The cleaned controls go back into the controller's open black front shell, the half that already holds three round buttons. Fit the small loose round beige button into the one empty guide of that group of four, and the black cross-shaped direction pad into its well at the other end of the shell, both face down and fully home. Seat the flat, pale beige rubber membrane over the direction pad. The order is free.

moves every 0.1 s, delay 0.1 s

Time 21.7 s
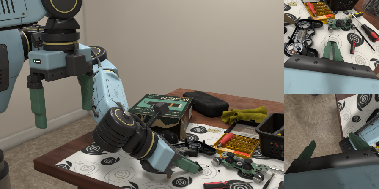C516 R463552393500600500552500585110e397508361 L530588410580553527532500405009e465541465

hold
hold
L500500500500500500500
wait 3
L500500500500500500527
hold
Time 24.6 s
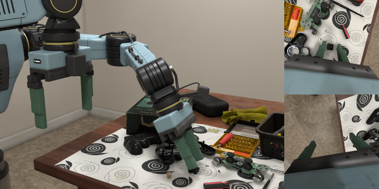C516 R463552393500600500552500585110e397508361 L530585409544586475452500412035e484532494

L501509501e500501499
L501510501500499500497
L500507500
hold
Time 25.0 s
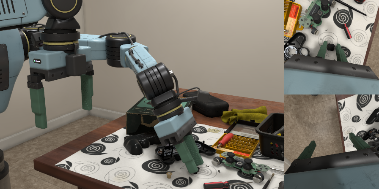C516 R463552393500600500552500585110e397508361 L531588409544586476453499412029e484532494

hold
hold
L500499501
hold
hold
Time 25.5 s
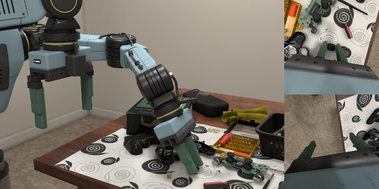C516 R463552393500600500552500585110e397508361 L531588410544586476453500412029e484533494

L500500500
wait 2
L500500500500500500497
L500500500500500500496
hold
L500500500500500500497
hold
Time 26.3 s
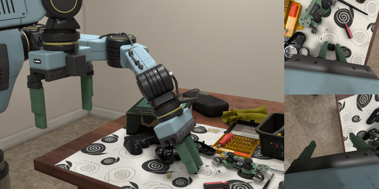C516 R463552393500600500552500585110e396508361 L531588410544586476453500412025e484533494

hold
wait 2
L500493500
L500486501
L500482503
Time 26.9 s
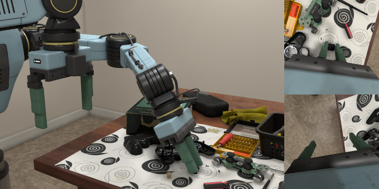C516 R463552393500600500552500585110e396508361 L531587410544586476453500412023e484532494

L500482506
L500485513501498500500
L499490522501496501500
L498494532500495501500
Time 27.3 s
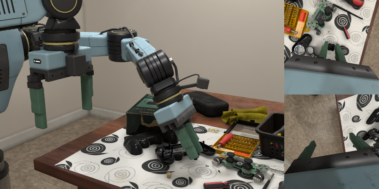C516 R463552393500600500552500585110e397508361 L531580413545586477454500411023e485529498

L498498537500495500500
L499501533500495500500
L499503524500496500500
L499502514
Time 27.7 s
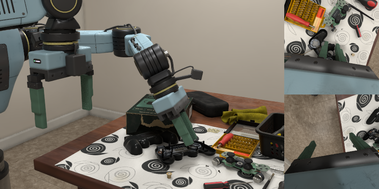C516 R463552393500600500552500585110e396508361 L530579425546586479459500409023e488527511

Le500496505
hold
L500500499
L501500501
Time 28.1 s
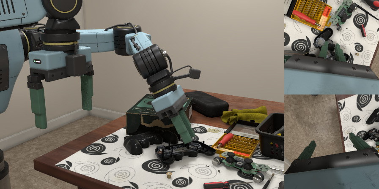C516 R463552393500600500552500585110e397508361 L530579431546586480462500408023e488526514

L505501506
L510502512
L512504516500501500500
L512505516
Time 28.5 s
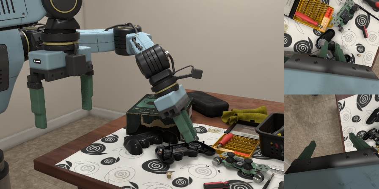C516 R463552393500600500552500585110e397508361 L532580433546586481462500408023e488527516

L509507512
L506509508
L502510503
L501509501
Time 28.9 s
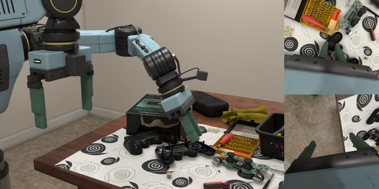C516 R463552393500600500552500585110e396508361 L536582438546586480461500408023e488529521

L500505500
hold
hold
L500501500
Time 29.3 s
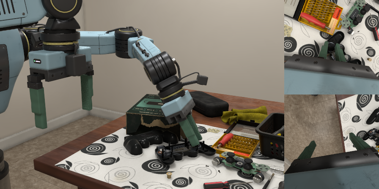C516 R463552393500600500552500585110e397508361 L536585438546586480461500408023e488530521

L500502500
hold
hold
L500501500
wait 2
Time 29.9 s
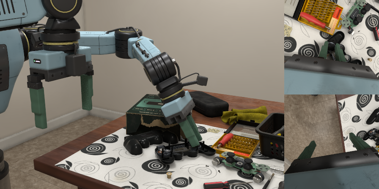C516 R463552393500600500552500585110e397508361 L536586438546586480461500408023e488530521

hold
hold
L500500501500500500503
hold
L500501500
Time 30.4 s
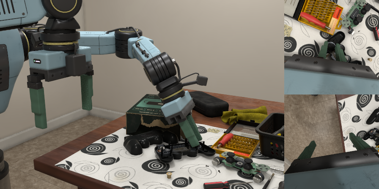C516 R463552393500600500552500585110e397508361 L536585439546586480461500408026e488530521

hold
hold
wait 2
L500493500500500500497
L500486499500501501496
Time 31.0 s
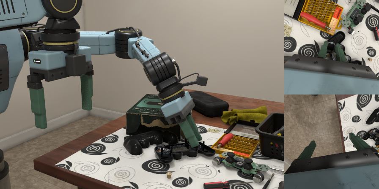C516 R463552393500600500552500585110e397508361 L536585439546586480461500408025e488530521

L497482493501502502500
L492485485502504503497
L486490474503506505500
L481495466503508507500
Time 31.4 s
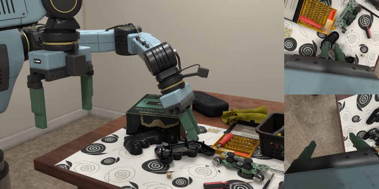C516 R463552393500600500552500585110e397508361 L533579434542588480457500410019e488527518

L478499461504510508500
L477501459505511508500e491496457
L476501459505511508500
L477500460505510507500
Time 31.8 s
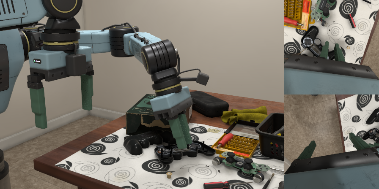C516 R463552393500600500552500585110e397508361 L524578417528594481444500417019e486526502

L480504466505509507500
L483508472504507505500
L490511483502504503500
L496512492501502501500
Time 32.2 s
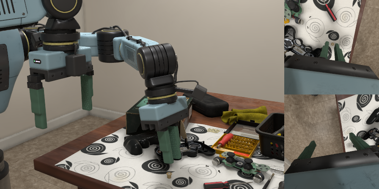C516 R463552393500600500552500585110e397508361 L516580404518597485435500424019e479528483

L499508498
hold
hold
hold
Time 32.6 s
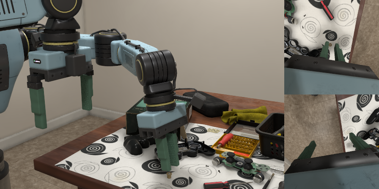C516 R463552393500600500552500585110e396508361 L515583402517597485434500425019e477530480

hold
L500500500
L501504500500500500497
L502511500
L501514500
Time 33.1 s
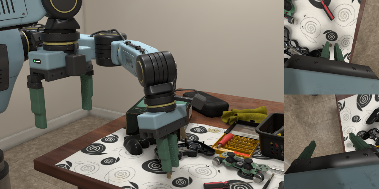C516 R463552393500600500552500585110e396508361 L515584402517597485434500425016e477530480

L501511500
L500507500
hold
hold
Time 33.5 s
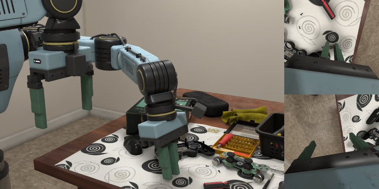C516 R463552393500600500552500585110e397508361 L516589402517597485434500425016e477532480

hold
L501499501
hold
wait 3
L500500500500500500497
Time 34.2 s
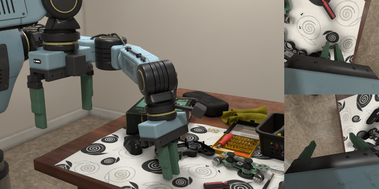C516 R463552393500600500552500585110e397508361 L516589403517597485434500425016e477533480

hold
L500500500500500500497
hold
L500500500500500500497
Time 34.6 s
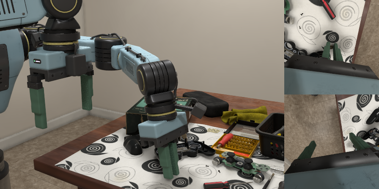C516 R463552393500600500552500585110e397508361 L516589403517597485434500425011e477532480

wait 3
L500492500
L501484501
L501479502500497501500
L500480502499492502500
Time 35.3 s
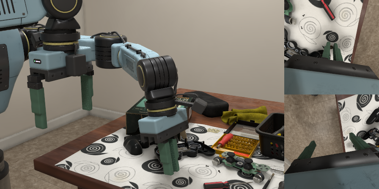C516 R463552393500600500552500585110e397508361 L516586403517597485434500425011e477531480

L499485504499483504500
L499493508500475506500e499493499
L498498510501470506500e499494499
L498499512501466506500
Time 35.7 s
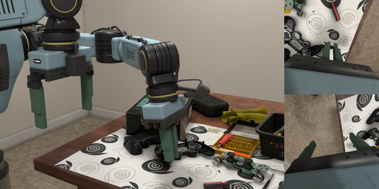C516 R463552393500600500552500585110e397508361 L516579405515598488453496412011e477527480

L497500512501465506500
L498501512501464506500
L497500512501464505500
L497500513502463504500
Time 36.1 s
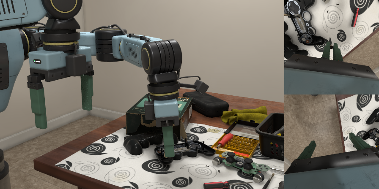C516 R463552393500600500552500585110e397508361 L515579410510599495503495400011e478527481

L496500512503463504500e500497501
Re500502501 L496501511503464503500e501497502
L495500511503464502500e501497504
L495501512504464502500
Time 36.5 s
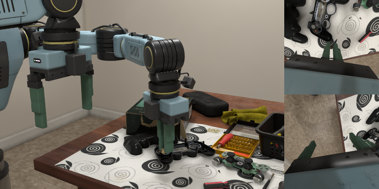C516 R463551393500600500552500585110e396508361 L514579414506600501550498413011e478526482

L496497511504464501500
L494500511505464501500
L494500511505463500500
L494500510505464499500
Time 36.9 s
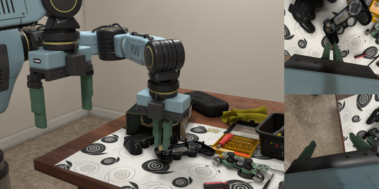C516 R463552393500600500552500585110e397508361 L511579420501600509591503458011e479526483

L494500509506465499500
L494500508506466498500
L495501507506471498500e499498499
L497502506505477499500e500498499
